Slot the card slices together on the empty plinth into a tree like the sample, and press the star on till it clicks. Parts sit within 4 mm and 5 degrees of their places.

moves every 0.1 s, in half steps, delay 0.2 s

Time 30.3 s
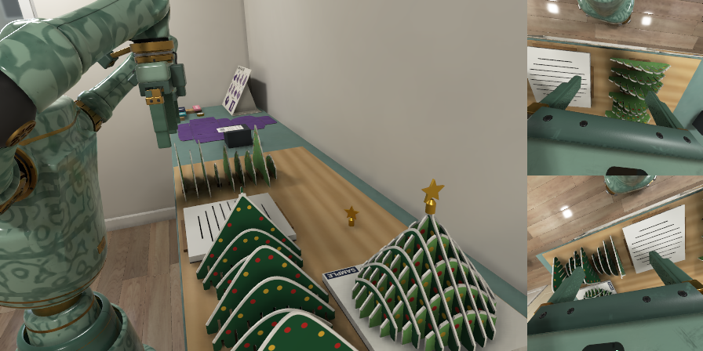C522 R453542404501600500487500599110e423513343 L432559496501600500488500599110e401512561

hold
R498494499 L498494499
R496480500e490476501 L496480500e486472497
R496464500e483456502 L496464500501500498500e476448493
R493450501501500498500e480446503 L494452499e475440491
R496448500e481446505 L496448500e478442490
R500456500e485452506 L500456500e483450493
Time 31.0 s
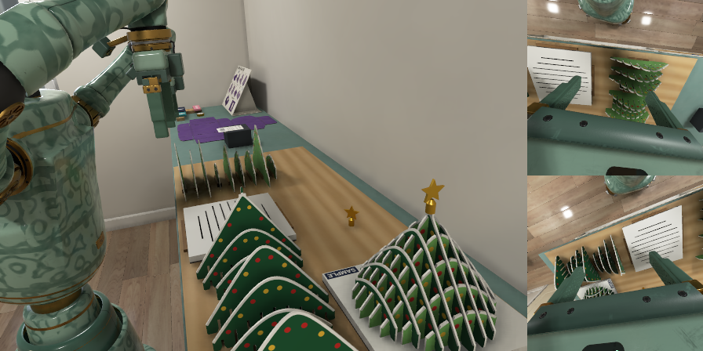C522 R452534404501600500487500599110e419504344 L431551496502600500488500599110e397503560

R500458500e488454505 L502458501e485454494
R500460500e488454505 L500460500e487456495
R500462500e489456503 L498462499e490456494
R500462500e489456503 L500462500e490456494
R503460499e487452507 L502460501e488454493
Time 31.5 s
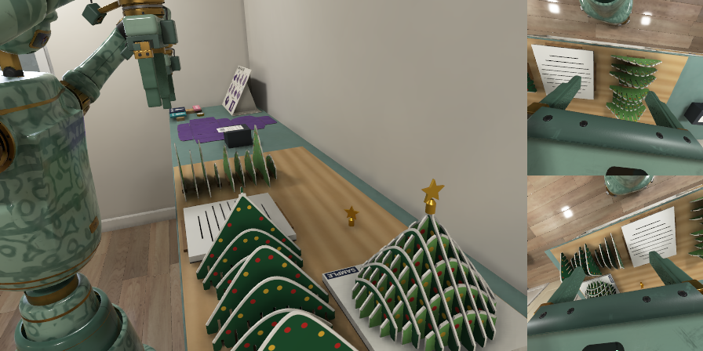C522 R452523404501600500487500599110e416491345 L431540496501600500488500599110e393490558

R502464501e485450506 L500464500e490456494
R500474500e486452504 L500474500e493462496
R500488500e492470502 L502488501499500502500e497476498
R500498500500500500500
R503500499
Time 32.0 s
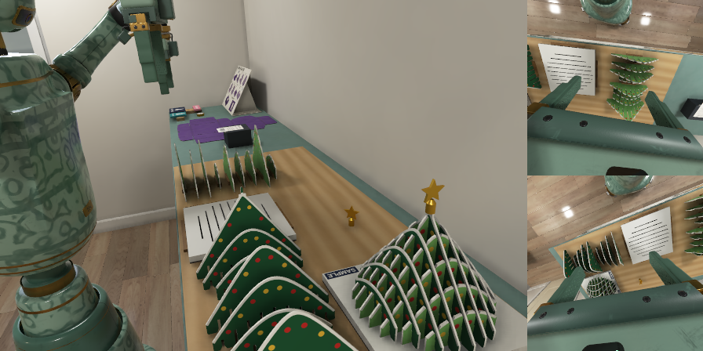C522 R452515404501600500487500599110e412480346 L431532496501600500488500599110e391479556

hold
hold
hold
B503498503
B508494508
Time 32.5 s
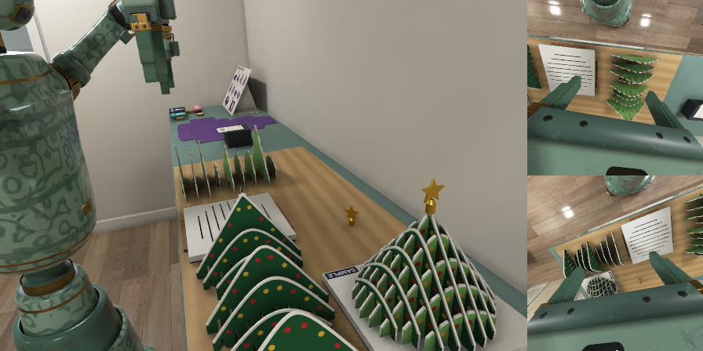C522 R453515404501600500487500599110e412480347 L432532496500600500488500599110e391479556

B514489513
B518485517
L502500497 B522483520
B523482522
B522482521
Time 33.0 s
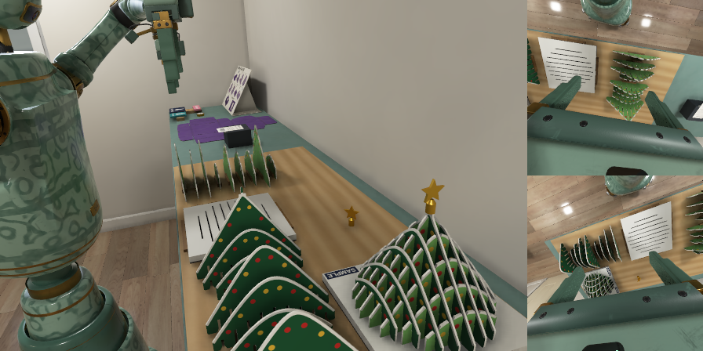C522 R463515405501600500482500598110e426480345 L438532495501600500483500599110e394479554

B520484519
B516488516
B511492511
hold
hold
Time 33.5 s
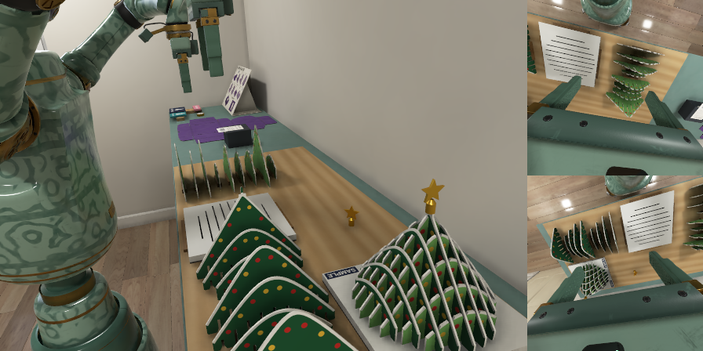C522 R477516407501600500475500597110e443480345 L446532495500600500476500597110e397479550

hold
hold
hold
R503506490500512500460 L511508509500510500460
R501510482500526500460 L518514517500522500460
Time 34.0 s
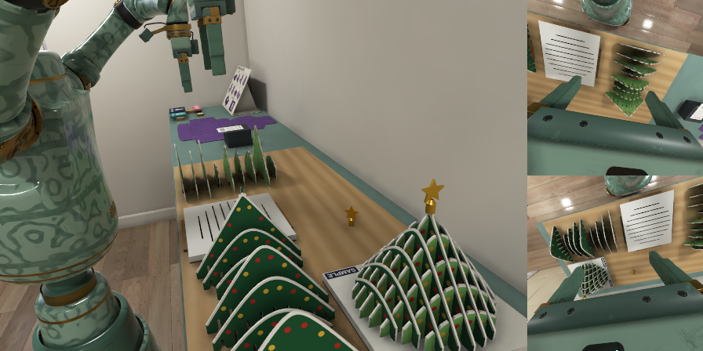C522 R477515407501600500476500597110e444480345 L445532495500600500476500597110e397479550

R501514478500532500460 L526520524500530500460
R502516476500534500460 L532524529500536500460
R503516474500536500468 L535524531500538500460
R501516473500536500500 L535522531500538500485
R501514473500534500500 L533522530501536498500
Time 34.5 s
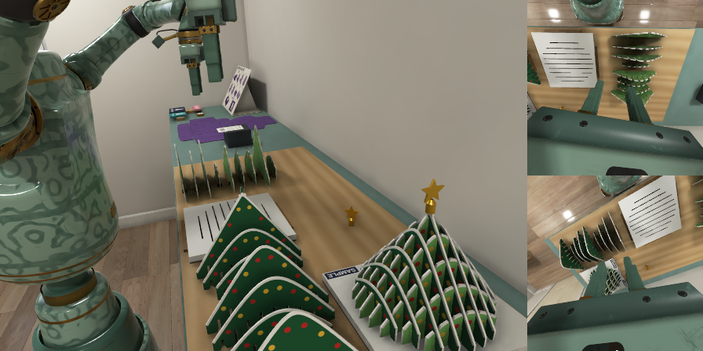C522 R478520400501600500508500600024e443483340 L454538503500600500509500600024e402488554

R503514474499534502500 L533522530501536498500
R502516476499536502500 L535522531500536500500
R502516476500536500500 L535522531500536500500
R503514474500534500500 L535524531500538500500
R501514473500534500500 L533522530501538498500
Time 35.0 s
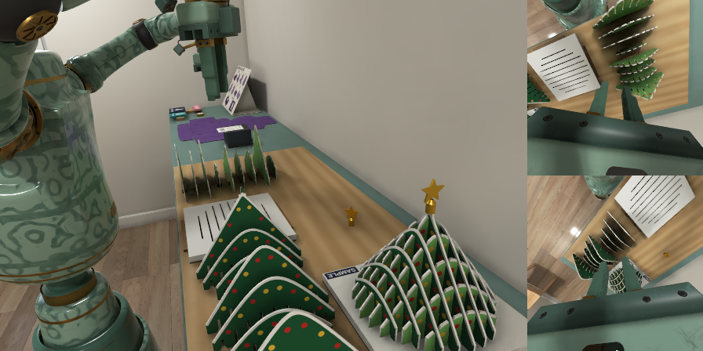C522 R479524394500600500538500593024e441488334 L463544510500600500539500592024e406497556

R500514475500534500500 L533522530501536498500
R502514476498534499500 L532524532500536500500
R502516476500534500500 L535524531500536500500
R502516476500536500500 L535524531501538498500
R503514474500536500500 L533524530501538498500
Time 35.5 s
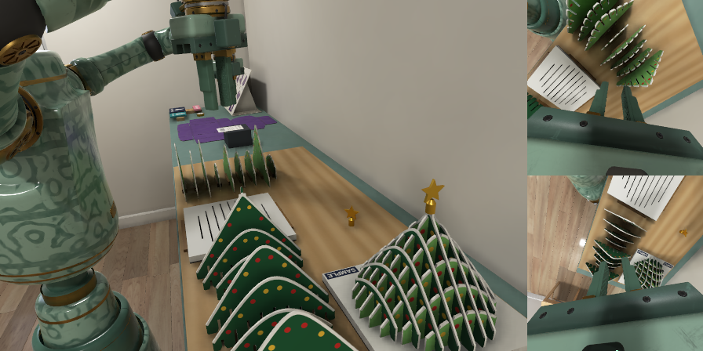C522 R479528387501600500566500575024e439492329 L472551519499600500569501573024e411506556

R501514473500534500500 L532524529501538498500
R500516475500534500500 L533526528501536498500
R502516476499534502500 L533528528500536500500
R503514474499534502500 L531528527500536500500
R503514474500534500500 L530530528501536498500
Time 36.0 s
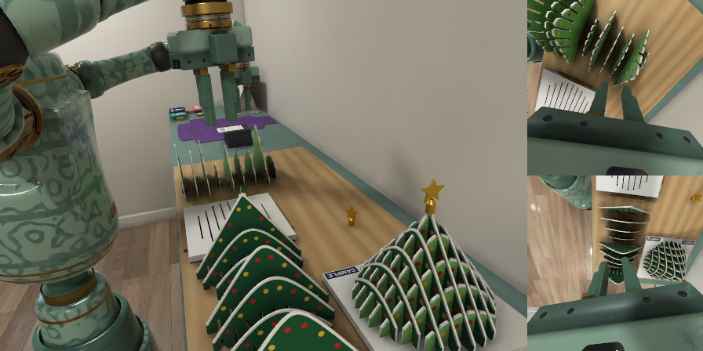C522 R480533379500600500588500547024e437497324 L483559528499600500591501541024e415515554

R500516475500530500500 L527532525501526498500
R502516476500522500500 L523534520501516498500
R503512479500512500500 L515528513
R502508485 L508516507
R499504493 L502506504
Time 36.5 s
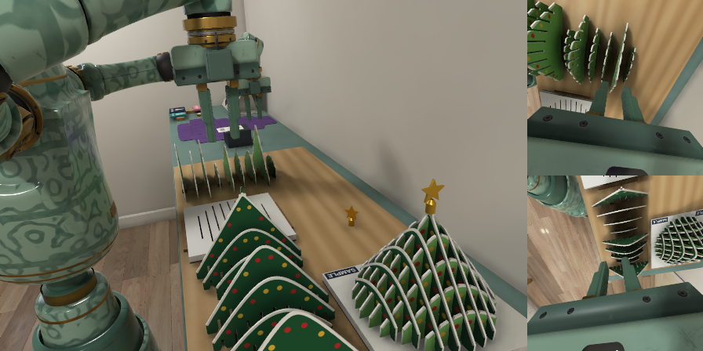C522 R481537373500600500596500528024e435501321 L489567533500600500597500525024e419522551

L499502502500500500500
hold
hold
R498498499
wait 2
L498496499
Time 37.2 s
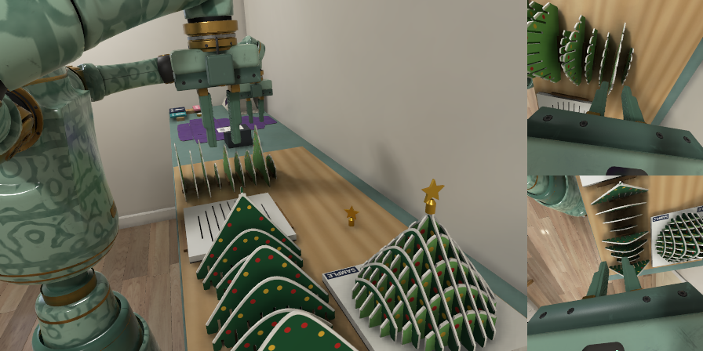C522 R481537372500600500596500528024e434501320 L489568534500600500597500525024e419523551

hold
hold
hold
L500512500498500499500
L502526501
L502530501
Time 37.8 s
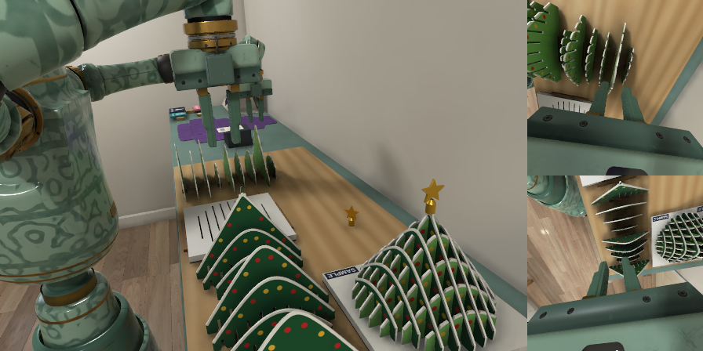C522 R481537372500600500596500528024e434501320 L489568534500600500597500525024e419523551

L503524499
L501516498
L498506499
hold
hold
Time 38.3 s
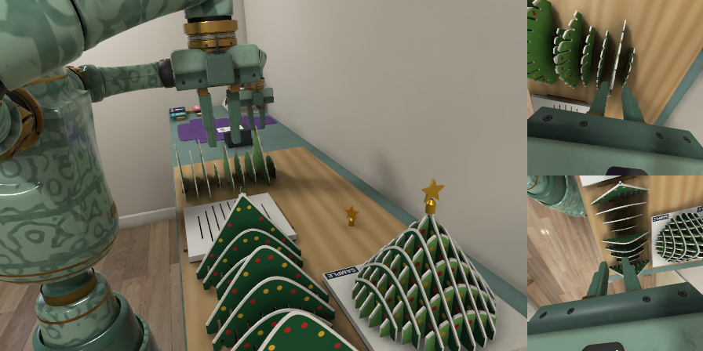C522 R481537372500600500596500528024e434501320 L490574534500600500597500525024e419527551

L500500500498502499476
hold
L499500502500500500500
hold
L500496500
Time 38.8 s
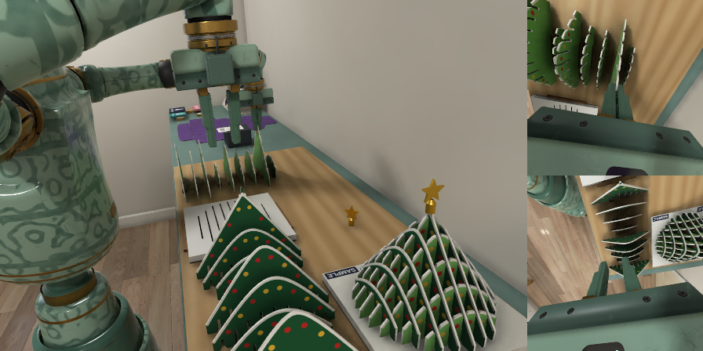C522 R481537372500600500596500528024e434501320 L490574534501600499597500524002e419527551

L498484499
L498468499
L498448496
L499432490
L496420479
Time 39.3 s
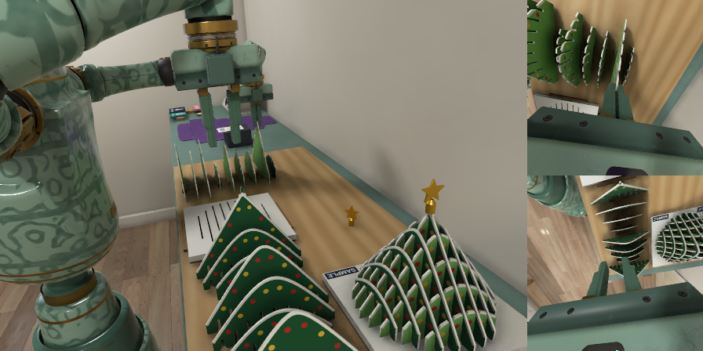C522 R481537373500600500596500528024e434501320 L489566533501600499597500524002e419523551

L492420466
L489430450
L487440438
L483454421
L480468409
